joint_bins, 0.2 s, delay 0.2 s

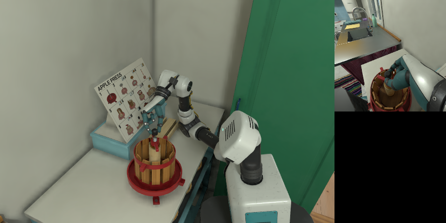R joints 78 55 121 115 -104 57, 422 -213 1123, -26 56 -78, 91 41 0, 8, tips 15 32 124, 16 65 125, 6 45 63, -10 41 57, -20 38 55. Torso joints 164. Base. Camera 337 575 1727, 4 -84 -55, -100 -7 3

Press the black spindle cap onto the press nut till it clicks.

128 128 128 128 128 128 0 128 128 128 128 128 128 128 128 128 128 128 128 128 128 128 128 128 128 128
